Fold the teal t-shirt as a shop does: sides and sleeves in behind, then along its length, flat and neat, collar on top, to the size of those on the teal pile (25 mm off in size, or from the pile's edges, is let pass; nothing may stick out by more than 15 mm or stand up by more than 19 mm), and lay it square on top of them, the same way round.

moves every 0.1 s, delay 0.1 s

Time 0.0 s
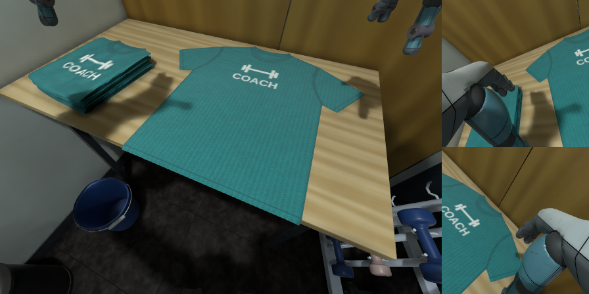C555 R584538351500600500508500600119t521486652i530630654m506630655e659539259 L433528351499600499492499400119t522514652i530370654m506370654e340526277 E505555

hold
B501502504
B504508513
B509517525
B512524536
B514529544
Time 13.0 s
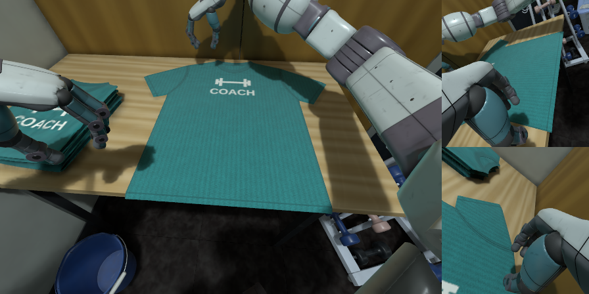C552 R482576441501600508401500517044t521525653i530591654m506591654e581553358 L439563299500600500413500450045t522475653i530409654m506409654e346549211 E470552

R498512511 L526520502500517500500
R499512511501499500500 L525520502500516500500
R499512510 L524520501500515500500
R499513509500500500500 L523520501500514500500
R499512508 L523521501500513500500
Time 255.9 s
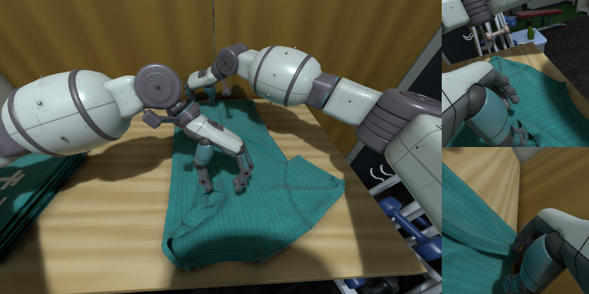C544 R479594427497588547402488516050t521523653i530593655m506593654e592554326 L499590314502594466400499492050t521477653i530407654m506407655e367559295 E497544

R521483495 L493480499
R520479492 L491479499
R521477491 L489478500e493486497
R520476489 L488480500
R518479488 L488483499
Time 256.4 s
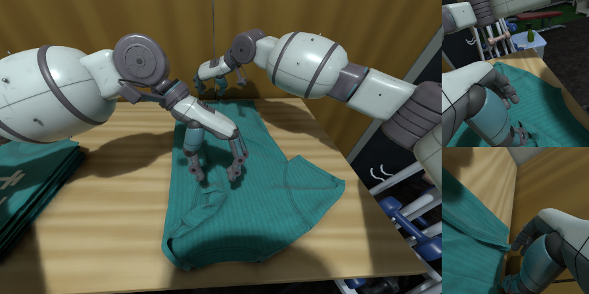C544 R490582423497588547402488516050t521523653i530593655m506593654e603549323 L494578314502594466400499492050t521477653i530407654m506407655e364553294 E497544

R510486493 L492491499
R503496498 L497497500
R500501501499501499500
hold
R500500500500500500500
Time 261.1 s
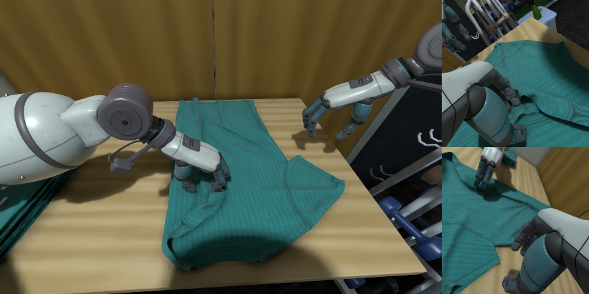C544 R571578349500600505404498530050t521523653i530593655m506593654e666540254 L486601318500600500400500491035t521470653i530414655m506414654e355560282 E497544

Lt500495500i500506500m500505500
Lt500496500i500506500m500505500
Lt500496500i500507500m500505500
Lt500496500i500507500m500505500
Lt500495500i500507500m500505500
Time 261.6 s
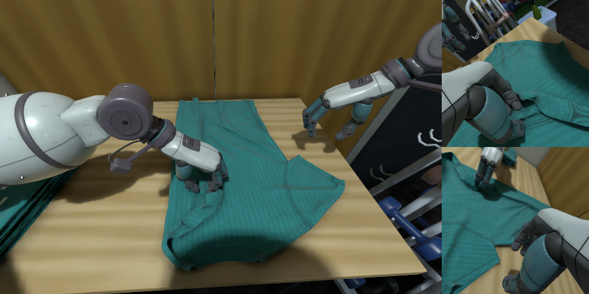C544 R571578349500600505404498530050t521523653i530593655m506593654e666540254 L486601318500600500400500491017t522461653i530426655m506423655e355560282 E497544

Lt500495500i500507499m500505500
Lt500495500i500507499m500505500
Lt500495500i500507500m500505500
Lt499495500m500505500
Lt500494500i500505499m500505500
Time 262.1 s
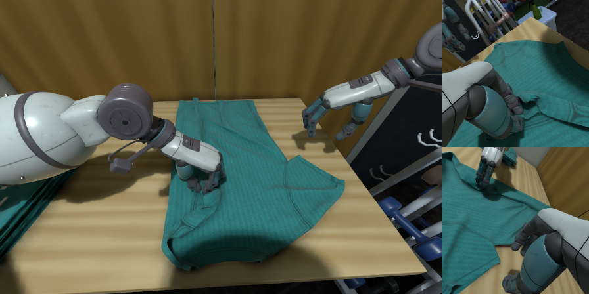C544 R571578349500600505404498530050t521523653i530593655m506593654e666540254 L486601318500600500400500491001t522455654i530435655m506431655e355560282 E497544

Lt500493500m500506500
Lt500494499m500506500
Lt500492498i499506498m500502499
Lt501485495i499511496m500503498
Lt502478493i499516494m501504497
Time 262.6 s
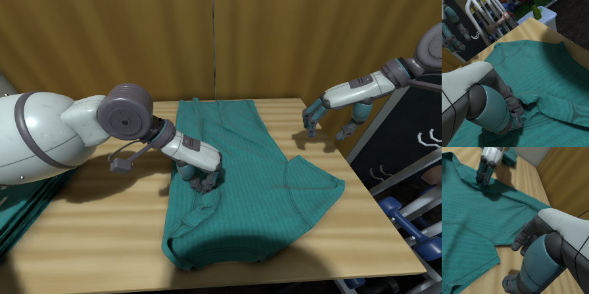C544 R571578349500600505404498530050t521523653i530593655m506593654e666540254 L486601318500600500400500491000t521452654i530435656m506437654e355560282 E497544

Lt503477492i499517494m501505497
hold
hold
Li497515494
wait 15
L500496499
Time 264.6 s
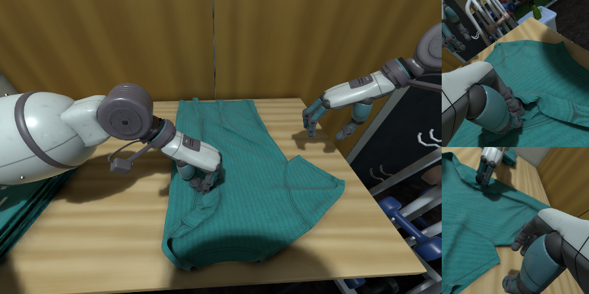C544 R571578349500600505404498530050t521523653i530593655m506593654e666540254 L486601318500600500400500491000t520452654i531437655m506437654e355560282 E497544

L501491499499500500500e501492504
L503487500498500500500
L504485500498500500500
L505484499497500500500
L507484499497500500500
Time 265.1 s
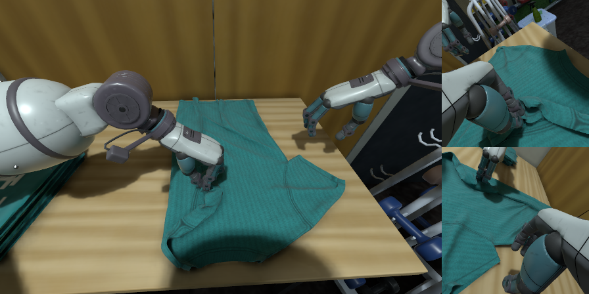C544 R571577348500600505404498530050t521523653i530593655m506593654e666540254 L488593318500600497400500491000t520452654i531437655m506437654e356556284 E497544

L509485499496500500500
L510486500495500500500
L512489501495500500500
L513491501496500500500
L512493501497500499500
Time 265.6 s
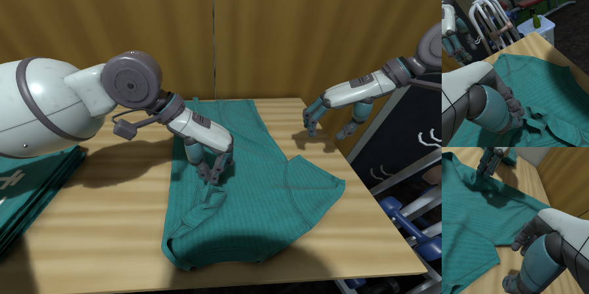C544 R571577348500600505404498530050t521523653i530593655m506593654e666540254 L494586317500599489400499492000t520452654i531437655m506437654e362554291 E497544

L510494500497500499500
L506497500
hold
hold
hold
hold
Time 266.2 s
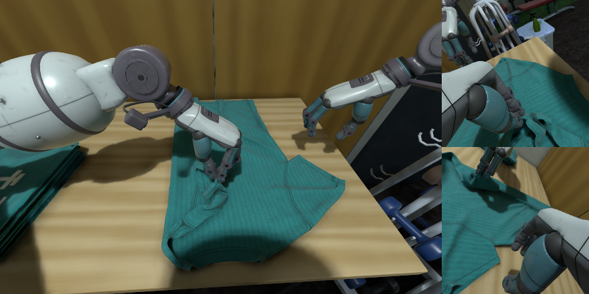C544 R571577348500600505404498530050t521523653i530593655m506593654e666540254 L497585317501599486400500492000t520452654i531437655m506437654e364554294 E497544

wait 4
L500494500
L501488500499500500500e501491503
Re500496500 L502483500498500500500
L503482501497500500500
L504483502497500500500
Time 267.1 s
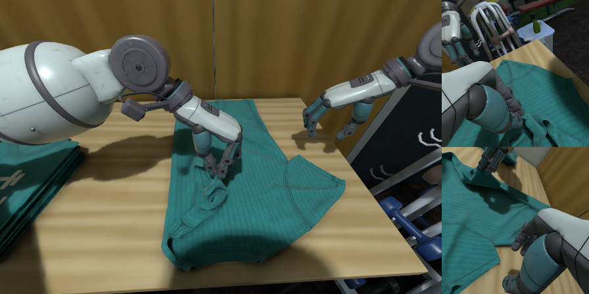C544 R571577348500600505404498530050t521523653i530593655m506593654e666539254 L497579317501599484400499492000t520452654i531437655m506437654e365551295 E497544

L506486502497500500500
L508491501497500500500
L509496502496500500500
L510501503496500500500
L511505504496500500500
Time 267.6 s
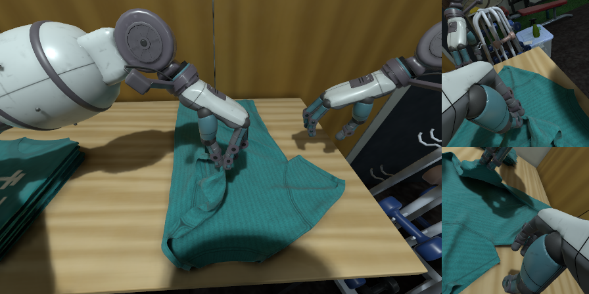C544 R571577349500600505404498530050t521523653i530593655m506593654e666539254 L501574318501598478400499492000t520452654i531437655m506437654e370550300 E497544

L512509504496500499500
L513511503497500499500
L511511503497499500500
L508510502
L505506501499500500500
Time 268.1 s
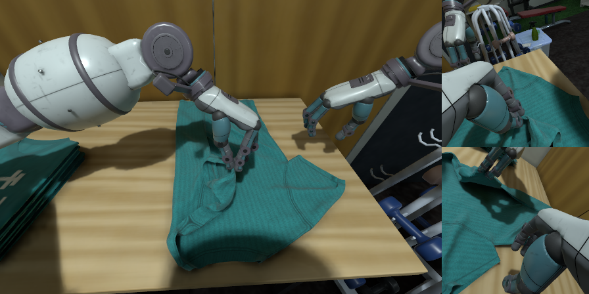C544 R571577348500600505404498530050t521523653i530593655m506593654e666539254 L507579320501596471400499491000t520452654i531437655m506437654e376554303 E497544

hold
hold
hold
hold
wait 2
L499504500e499499499
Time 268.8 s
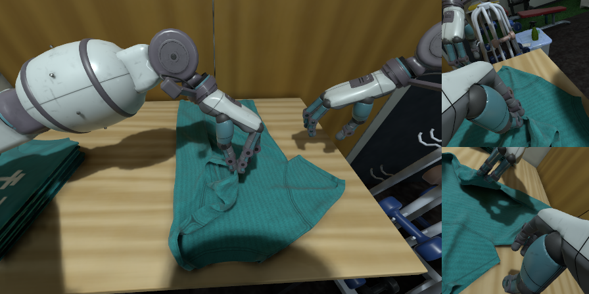C544 R571577348500600505404498530050t521523653i530593655m506593654e666539254 L508580320501596471400499491000t520452654i531437655m506437654e376554304 E497544

L499508500e498501498
L499511501499500499500e498506497
L499514501498500499500e498508497
L499516501498500500500
L500516501
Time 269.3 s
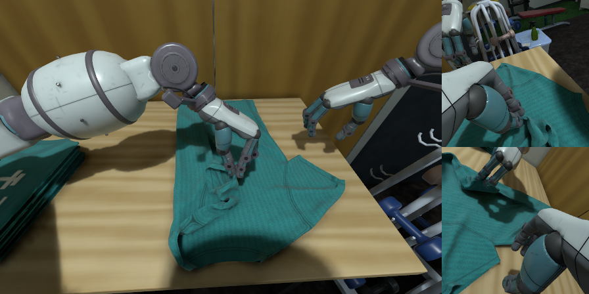C544 R571577349500600505404498530050t521523653i530593655m506593654e666539254 L508587320502595469400499491000t520452654i531437655m506437654e375557302 E497544

L501516500499500500500
L501517500498500500500
L501517500
L502515501499500500500
L502512501
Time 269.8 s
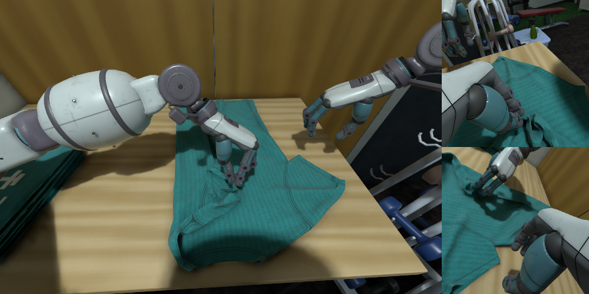C544 R571577349500600505404498530050t521523653i530593655m506593654e666539254 L508595320502594467400499492000t520452654i531437655m506437654e376563302 E497544

L502509500
hold
L500501500
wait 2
Lt503481493i498511496m500503498
L501500500t502497497i498496500m500491500
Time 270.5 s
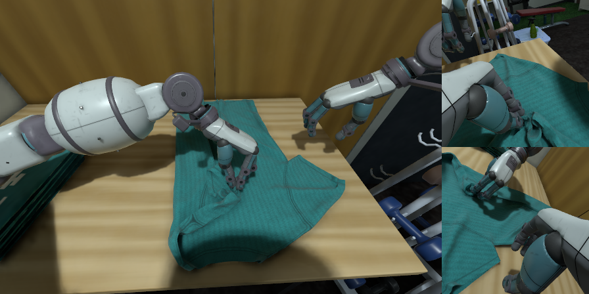C544 R571577349500600505404498530050t521523653i530593655m506593654e666539254 L509598320502594466400499492000t520452654i531437655m506437654e376564302 E497544

Lt501516499i499481501m500483500
Lt502521500i499479500m500480501
Lt501521500i500477498m500484500
Lt500510499i500487498m500490500
Lt500503500
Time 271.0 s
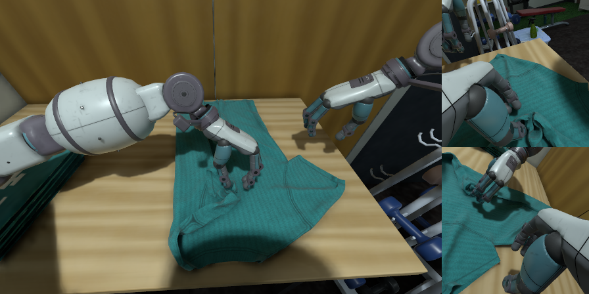C544 R571577349500600505404498530050t521523653i530593655m506593654e666539254 L509598320502594466400499491038t521473653i530413655m506414654e376564302 E497544

Li500499500
Lm500499500
Lt500499500
hold
L501500500
hold
L501499500
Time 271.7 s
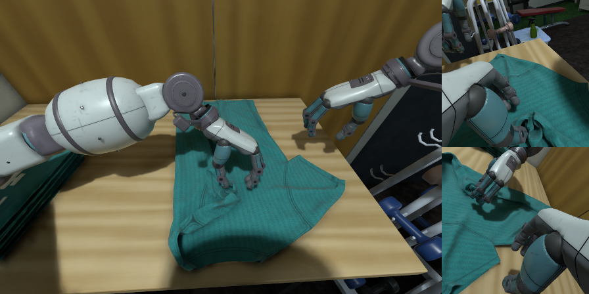C544 R571577349500600505404498530050t521523653i530593655m506593654e666539254 L509598320502594466400499491042t521474653i530411654m506411654e377564302 E497544

L501499500
L501499500
L501498500
L501497500
L501496500
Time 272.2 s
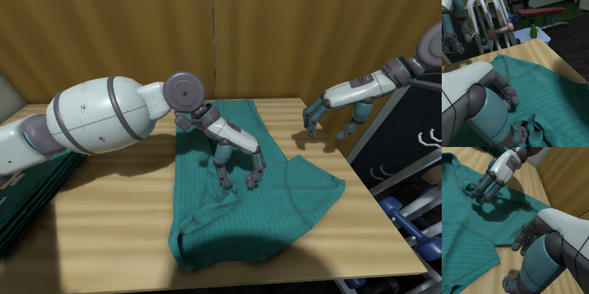C544 R571577349500600505404498530050t521523653i530593655m506593654e666539254 L510597320502594466400499491042t521474653i530411654m506411654e377564302 E497544

L502495500
L501494500
L500492500e501494502
L499490499e499492501
L499487498e499492501
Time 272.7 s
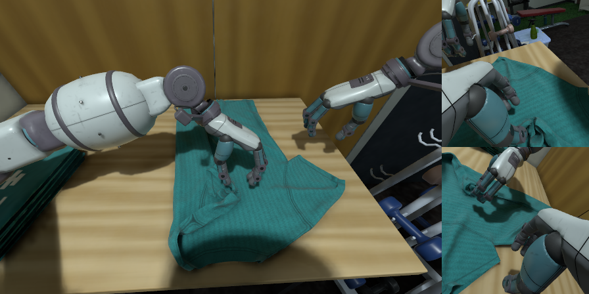C544 R571577349500600505404498530050t521523653i530593655m506593654e666539254 L510593320502594467400499491042t521474653i530411654m506411654e377561303 E497544

L497484496e497492500
L494481493e494491498
L490480491e491490496
L488481490e489490494
L490486493
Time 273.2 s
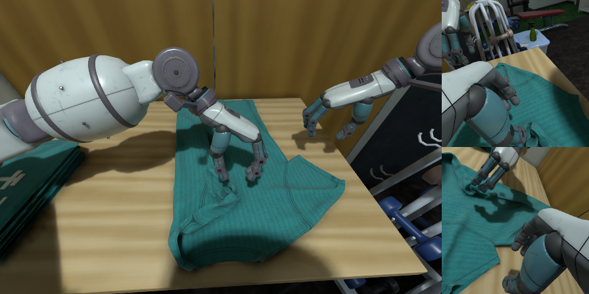C544 R571577348500600505404498530050t521523653i530593655m506593654e666539254 L507584317502594467400499491042t521474653i530411654m506411654e373556301 E497544

L495493496
hold
hold
hold
L497500500501500500500t500496500i500503500m500503500
